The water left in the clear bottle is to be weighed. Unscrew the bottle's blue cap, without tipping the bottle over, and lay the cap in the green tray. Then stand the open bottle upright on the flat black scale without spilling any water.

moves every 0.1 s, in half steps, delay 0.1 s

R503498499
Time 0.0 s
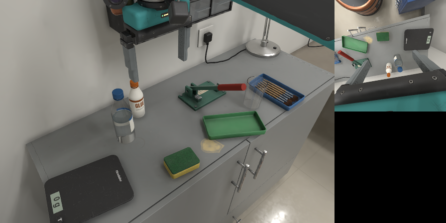C543 R496571359500600500420500440110

R496504507500504500500
R484516521500512500500
R464534541500524500500
R448550559500534500460
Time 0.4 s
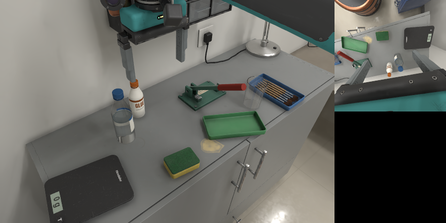C543 R494573361500600500417500444110

R438560572500540500460
R434564574500544500460
R434566574500544500478
R433566576502544501500
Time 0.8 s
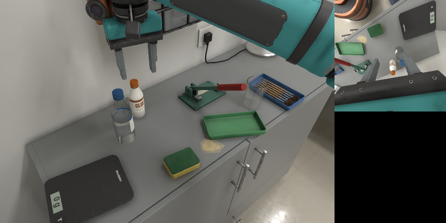C543 R482585374500600500405500468056

R435564577502544501500
R434562574502544501500
R443554563500538500500
R457542549502528501500
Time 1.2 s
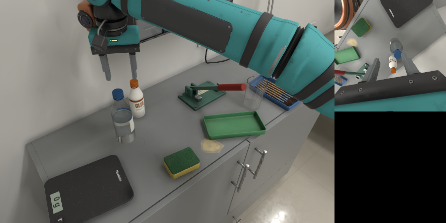C543 R468598389500600500400500496056

R476524530502516501500
R492508512502508501500
hold
hold
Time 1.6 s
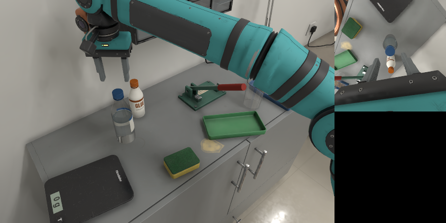C543 R464603394500600500400500507056

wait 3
R503496499
R506494499
hold
hold
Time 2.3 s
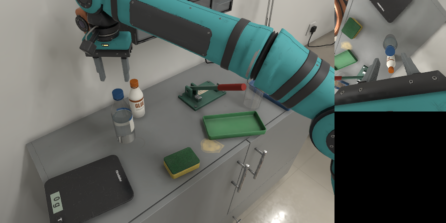C543 R464602394500600500400500507056

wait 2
R503516499
R503538499
R503552499
R503552499
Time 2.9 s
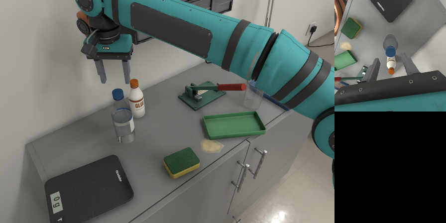C543 R464607394500600500400500507056

R502546501
R502538501
R503524499
hold
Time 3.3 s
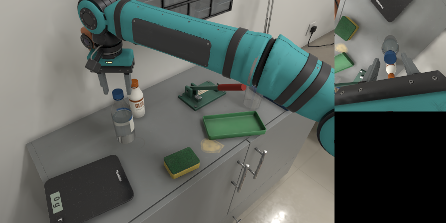C543 R464615394500600500400500507056

hold
hold
R503496499500500500460
R503496499500500500460
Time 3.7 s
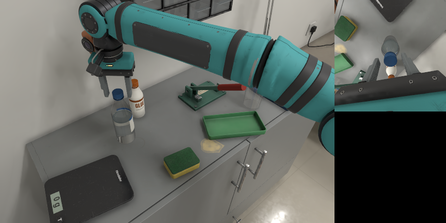C543 R464617394500600500400500507056

R503496499500500500460
R503496499499500502465
hold
hold
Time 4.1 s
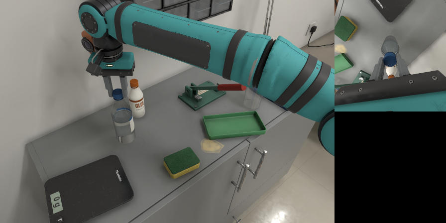C543 R464617394500600500400500507030

hold
hold
hold
hold
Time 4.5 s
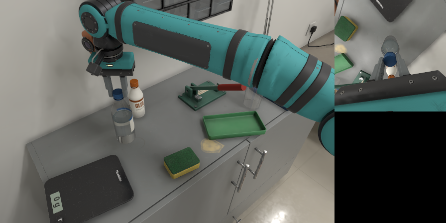C543 R464617394500600500400500507030

hold
R507472497
R515448491
R533428471
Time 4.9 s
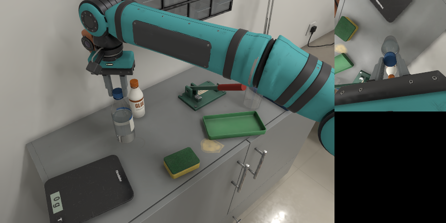C543 R464615393500600500400500506030

R550430447
R566450426500508500500
R576476418500520500500
R582494427500552500500
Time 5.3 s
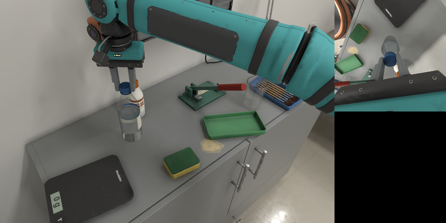C543 R474604383500600500400500510030

R584498442500586500500
R583496458498608499500
R580496468498616499500
R575496472499618497500
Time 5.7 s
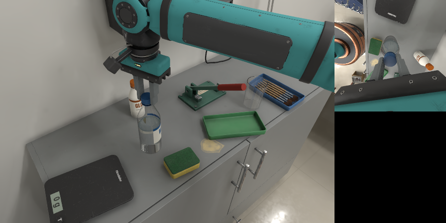C543 R489605373499600500421500561030

R575496472501618498500
R575496472501618498500
R574496473500614500500
R562496478498600499500
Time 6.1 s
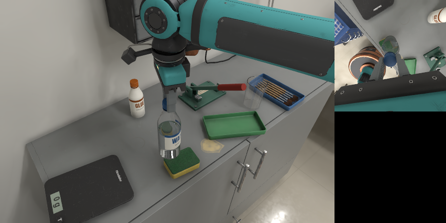C543 R503605368500600500486500599030

R548496483498578499500
R528496489498546499500
hold
R504496498
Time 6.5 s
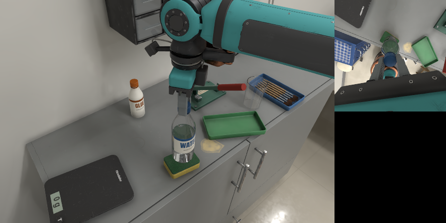C543 R510605365500600500530500595030

hold
hold
R501506498
R499518497
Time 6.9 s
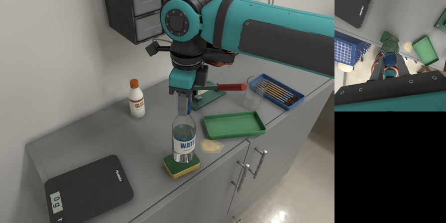C543 R510605365500600499530500595030

R499530497
R501532498502500501500
R503534499
R502542501
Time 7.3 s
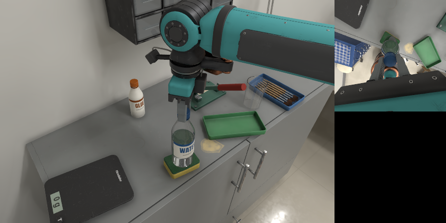C543 R510610364500600500530500595030

R499548502
R499552502498496499500
R499546502499476497500
R499540502499452497500
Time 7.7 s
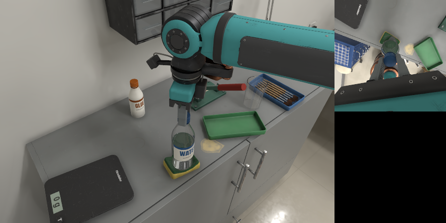C543 R510614365499600500529500596030

R498540499499420497500
R498538499500394500500
R500538500500378500500
R500538500501374498500
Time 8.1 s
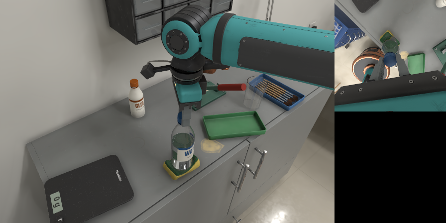C543 R510614365499600500477499597030

R500538500499372497500
R498538499499376497500
R497540501499390497500
R498536499498414499500
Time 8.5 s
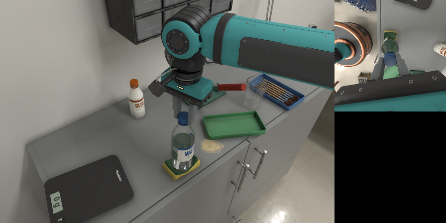C543 R510614365499600501414499551030

R500514500498446499500
R502490501
R505464508498496499500
R511446516500506500500
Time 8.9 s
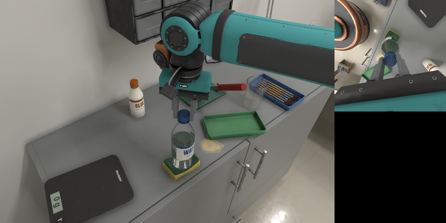C543 R510610365500600500403500523030

R524452541500516500500
R536470563500524500500
R538488581500530500500
R539496584500532500500
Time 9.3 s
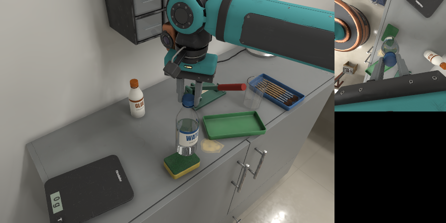C543 R514605374500600499406500533030

R538502579503534499500
R534512569503534499500
R523532546501534498500
R512550522500530500500
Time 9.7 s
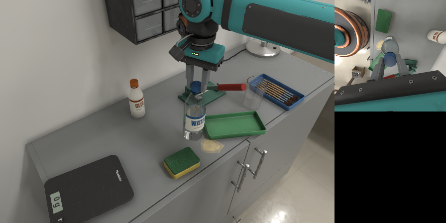C543 R520607388500600500415500553030

R504550505500522500500
R503538499502512501500
R501528498
R501524498500498500500
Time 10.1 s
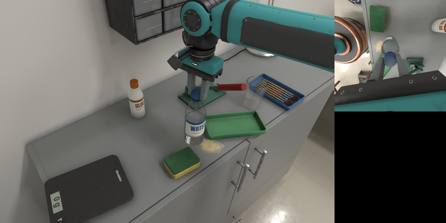C543 R521616390500600500423500564030

R501518498500478500500
R500518500498452499500
R500518500498420499500
R501518498498400499500
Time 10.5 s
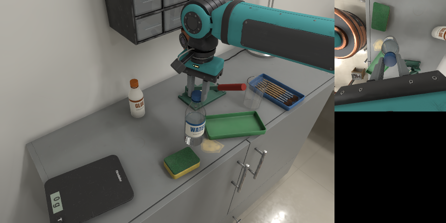C543 R521616390500600500412500548030

R501518498500388500500
R502518497500384500500
R501518498500384500500
R501520498498384499500
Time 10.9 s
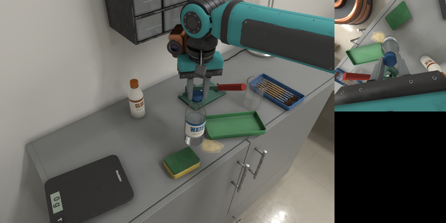C543 R521616390500600501402500479030

R501520498498384499500
R503520499498382499500
R504520498498382499500
R504520498498384499500
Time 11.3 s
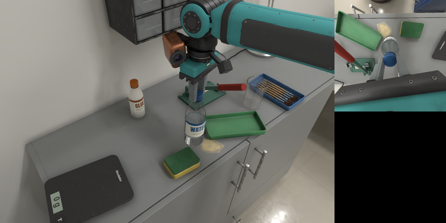C543 R521616390500600500443500418030

R504520498498384499500
R503520499498384499500
R503520499499384497500
R503522499499384497500
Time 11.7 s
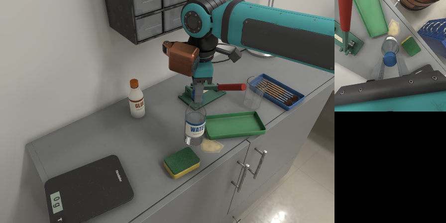C543 R521616390499600500514500401030

R503522499499384497500
R503522499499382497500
R503522499499382497500
R503522499499384497500
